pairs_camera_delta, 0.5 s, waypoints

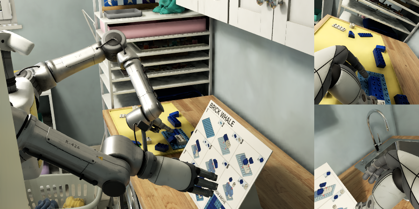R 110 182 1039, 55 28 78, 76 20 -61, 49, tips 13 18 134, 25 83 135, 7 84 136, -11 84 131. L 43 101 1752, 78 39 49, 45 19 -87, 26, tips 14 -21 135, 16 -80 135, 7 -47 80, -11 -43 71. Base. Camera 796, -4 -93 -36

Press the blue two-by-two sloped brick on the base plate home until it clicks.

R: position x=+0 y=+0 z=+0 rotation rx=+0.0 ry=+0.0 rz=+0.0 grip=-1 thumb thumb_x=+0 thumb_y=+0 thumb_z=+0 index index_x=+0 index_y=+0 index_z=+0 middle middle_x=+0 middle_y=+0 middle_z=-1 ring ring_x=+0 ring_y=+1 ring_z=+0 | L: position x=+7 y=+27 z=+10 rotation rx=+0.0 ry=+0.1 rz=+0.0 grip=+1 thumb thumb_x=+0 thumb_y=+0 thumb_z=-1 index index_x=+0 index_y=+0 index_z=+0 middle middle_x=+0 middle_y=+0 middle_z=+0 ring ring_x=+0 ring_y=+0 ring_z=+0 | base forward=+0 left=+0 turn_left=+0.0
